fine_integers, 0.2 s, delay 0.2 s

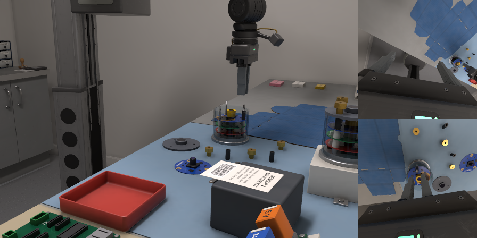R 518 -342 964, 0 0 -100, -25 -97 0, 18. L 626 90 1248, 0 0 -100, 0 -100 0, 110. Base. Camera 515 -1281 1130, -17 95 -26, 98 18 1
51834,-34166,96427,-31146,3945,-7,1798,62632,9028,124830,-31415,11,24,11000,0,0,0

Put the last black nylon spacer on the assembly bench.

51830,-34164,93572,-31146,3962,-8,1798,62620,9052,124832,-31419,10,21,11000,2,0,2
